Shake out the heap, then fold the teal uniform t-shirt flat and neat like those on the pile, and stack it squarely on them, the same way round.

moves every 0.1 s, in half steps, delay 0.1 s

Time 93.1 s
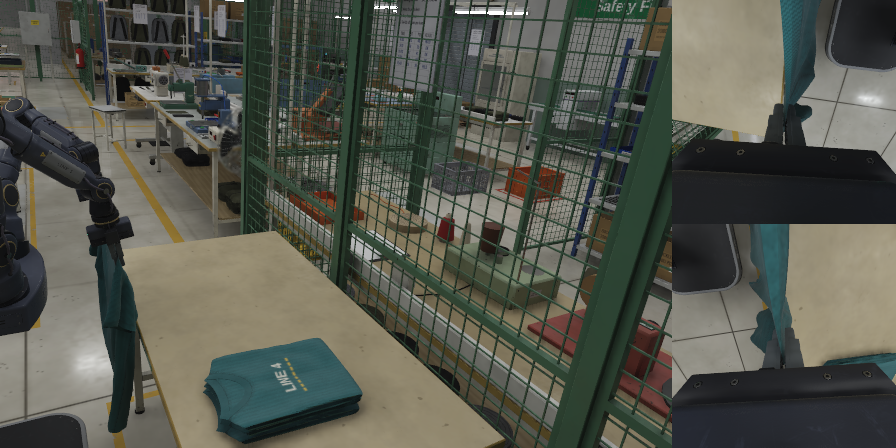C520 R359667576514599507586484549002e312555535 L310668663514599508414516451002e237588695

R515566508497500508500 L513568507495500509500e546544531
R517564508497500506500 L517564508497500506500e544548529
R523564511497500506500 L524564513497500506500
R532564519497500506500 L532564519497500506500
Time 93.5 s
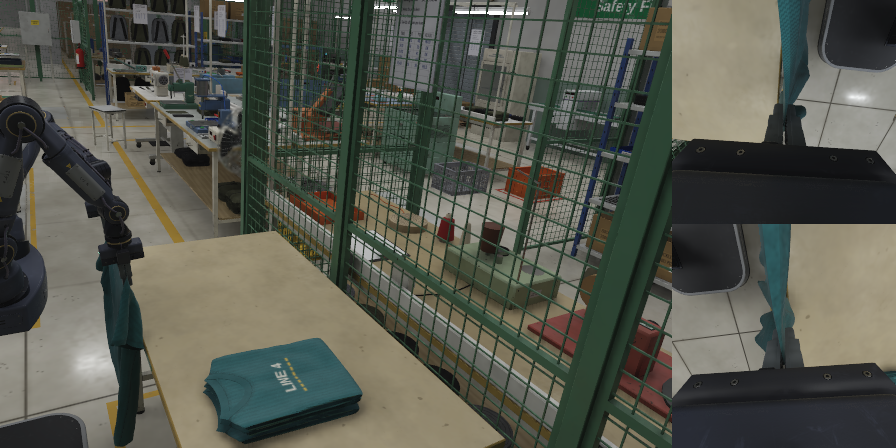C520 R363683578508600504587491549002e324561551 L314683665508600504413509451002e248599701

R541564522497500506500 L541564522496500504500
R545562525496500504500 L545562525496500504500
R547554527498500504500 L547552529498500504500e546558513
R551546528499500506500 L552544530499500506500
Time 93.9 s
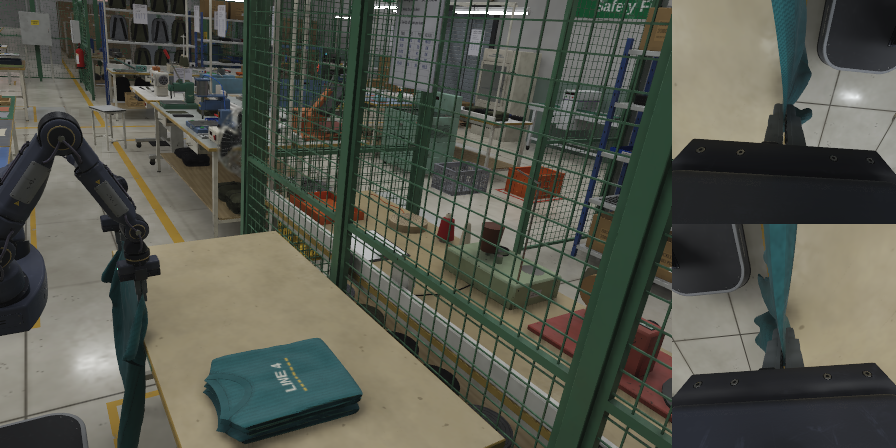C520 R372697584503600501587497549002e339572563 L323697671503600502413503451002e258611704

R554534530498500504500 L554534530498500504500
R554522530498500502500 L554522530498500502500
R556516532 L554516532e540532496
R560516534 L558514534e538536496
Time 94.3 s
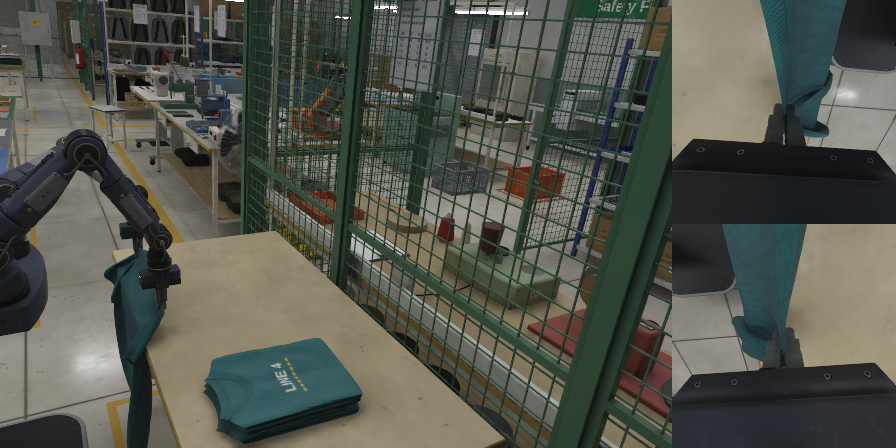C520 R384704591500600500587500549003e347582568 L335705678500600500413500451002e268620704

R560514534 L560514534
R562512535e525546523 L564512535
R564510537e523550526 L564510537
R566508537 L564508537
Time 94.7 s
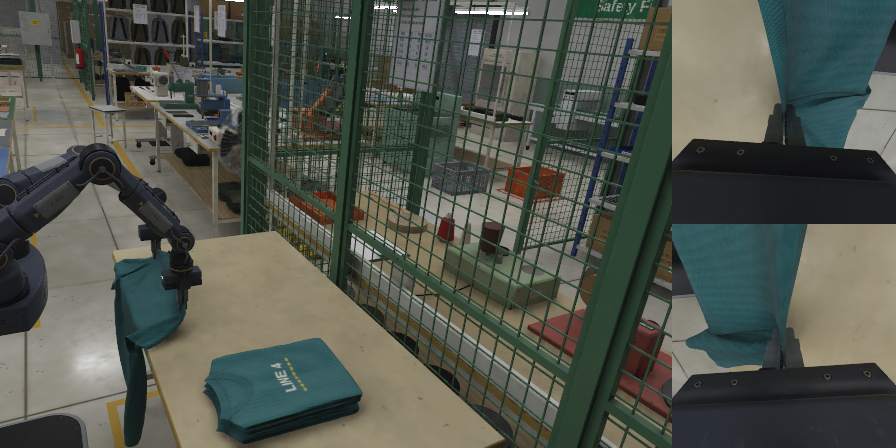C520 R398708599500600500587501549003e353592573 L349708685499600499413499451002e278626701

R568504537 L567504539
R564504535 L564502537
R552502530 L551500528
R539500522 L539500522
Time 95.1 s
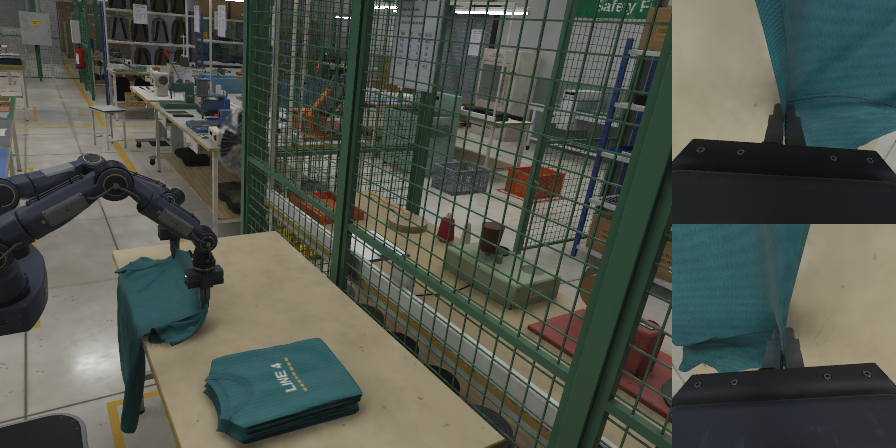C520 R413709607500600500587501549003e359604576 L364709693499600499413499451002e289631695

R522498514 L524498513e521520486
R509498505 Le511512493
hold
L498498500
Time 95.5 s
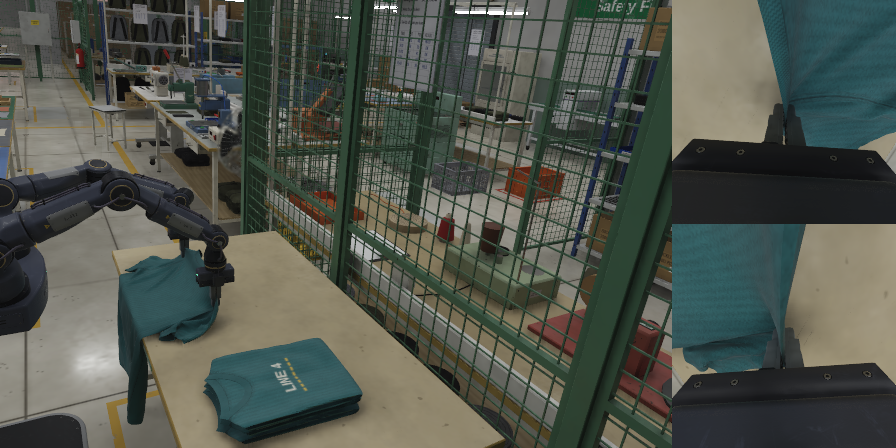C520 R417709609500600500587500549003e360608577 L368710696500600500413500451002e291633694

hold
hold
hold
hold
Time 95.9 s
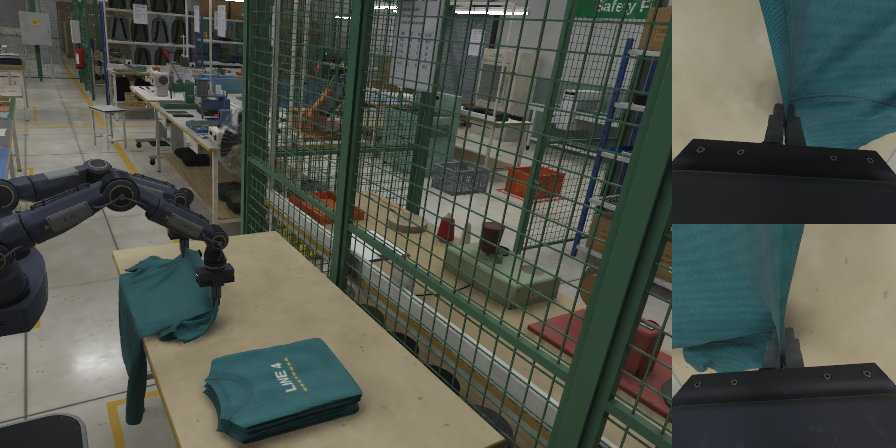C520 R417709609500600500587500549003e360608577 L368709696500600500413500451002e292633694

hold
hold
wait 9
B503500500
B510500500
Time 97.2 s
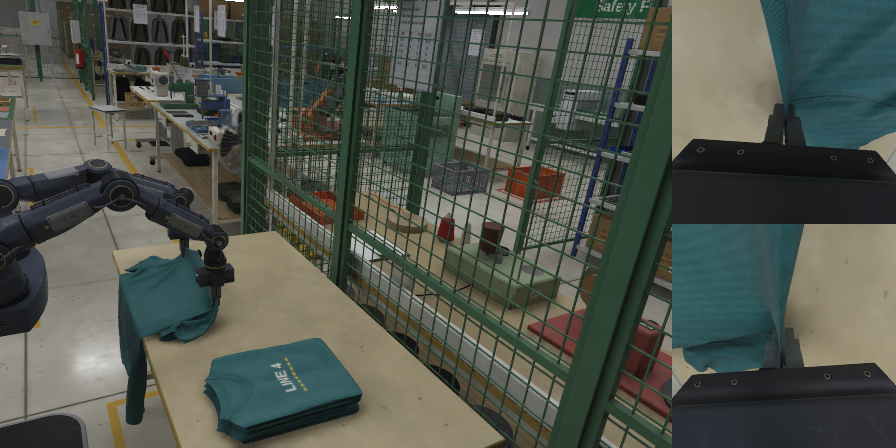C520 R417709609500600500587500549003e360608577 L368709696500600500413500451002e292633694

B519500500
L502500500 B529500500
B537500500
B544500500
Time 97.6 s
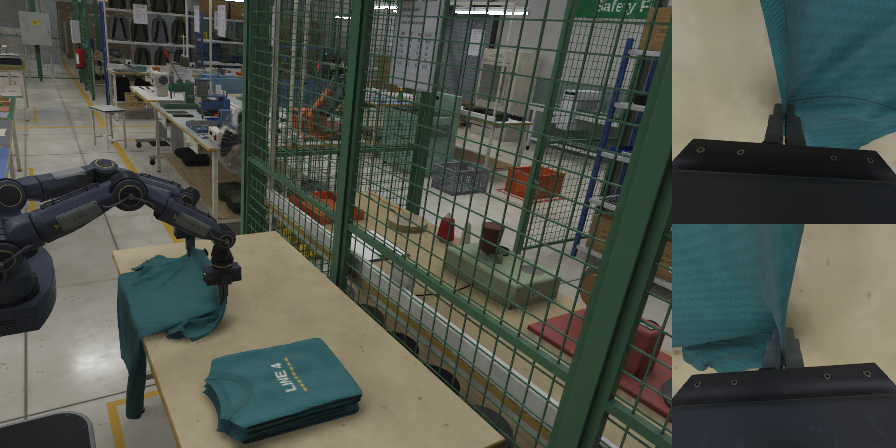C520 R426709614500600500587500549003e370608583 L377710701500600500413500451002e303633699

B552500499
B555500499
B558500500
B559500500
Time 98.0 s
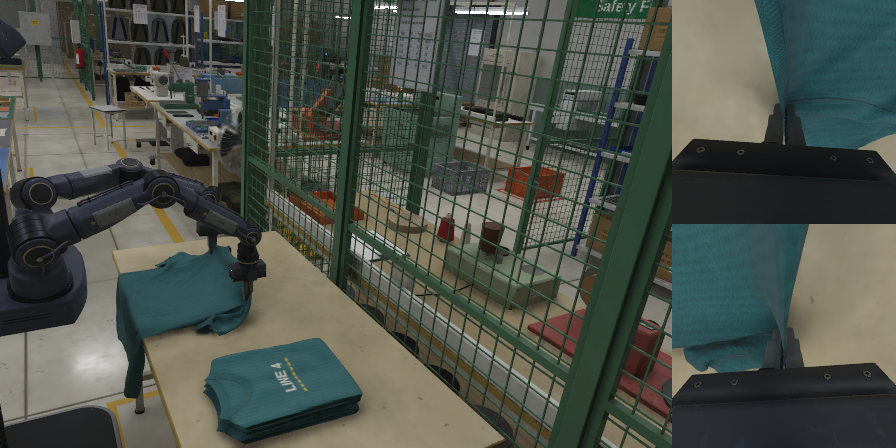C520 R447709625500600500587500549003e392608595 L398710712500600500413500451002e324633711

B559500499
B559500499
B555500500
B550500500
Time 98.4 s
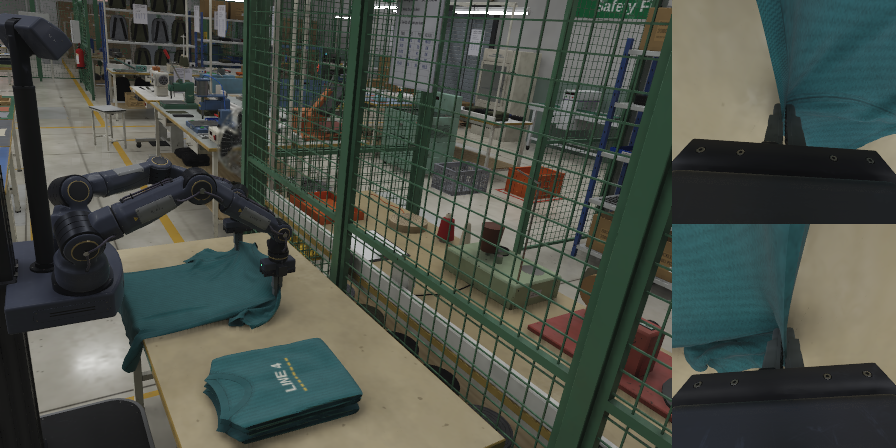C520 R469709638500600500587500549003e414608607 L420709725500600500413500451002e346633724

B543500500
B535500500
B527500500
B517500500
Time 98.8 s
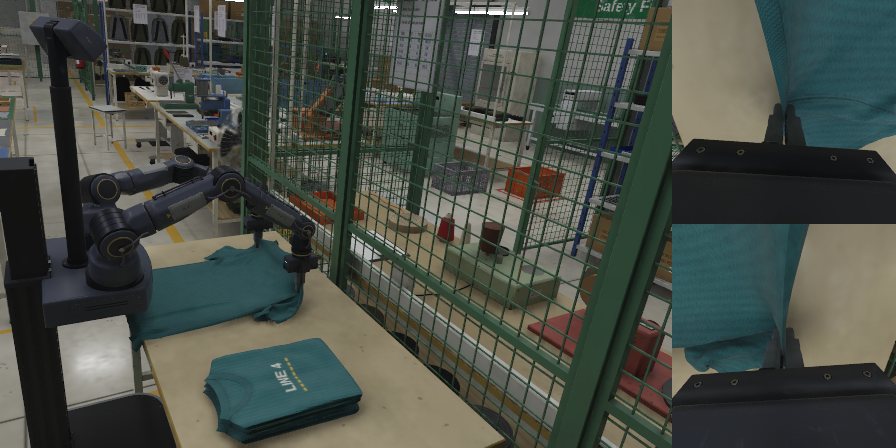C520 R485709647500600500587500549003e428607615 L436709733500600500413500451002e360633732

B508500500
hold
hold
hold
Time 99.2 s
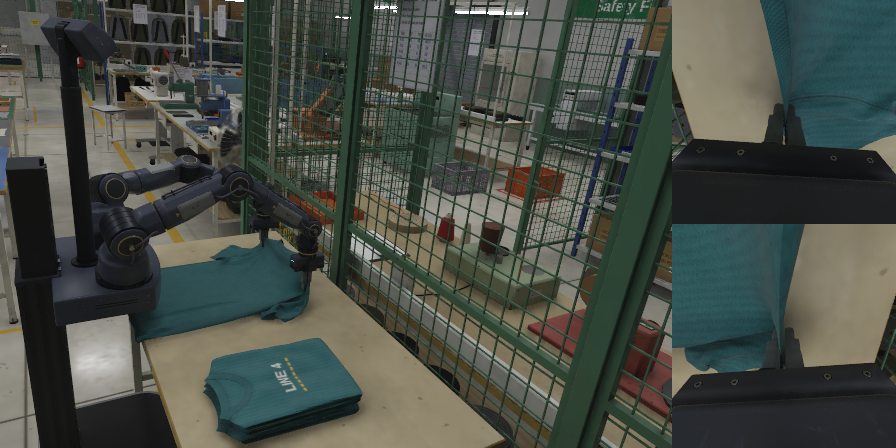C520 R487709648500600500587500549003e429607616 L438709735500600500413500451002e362633733

hold
R500498498
R498496498
hold
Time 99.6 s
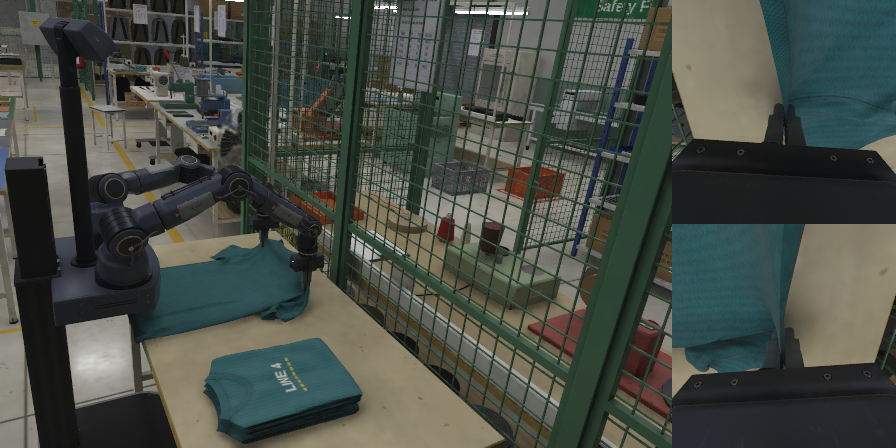C520 R488709648500600500587500549003e429608616 L439709735500600500413500451002e362633733

hold
hold
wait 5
R504502502 L504500502
R511506505 L511504507
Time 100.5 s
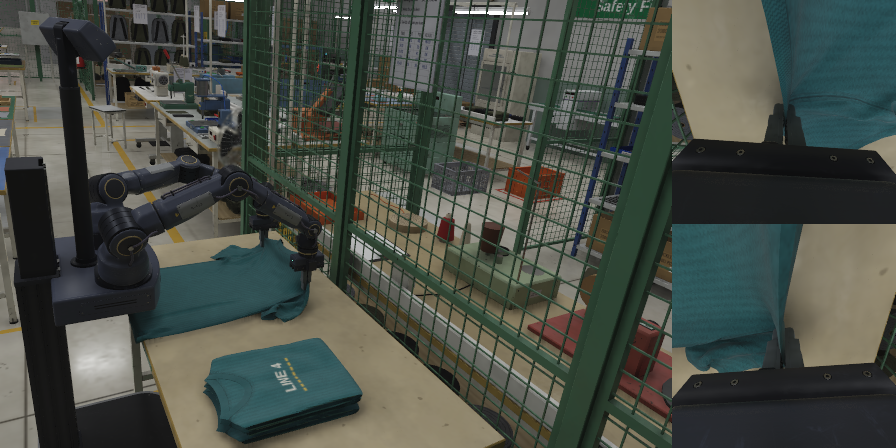C520 R488709648500600500587500549003e430608616 L439709735500600500413500451002e362633732

R517512508 L519512510
R521516512 L523516511
R522520514 L523518511
R521522512 L519520512
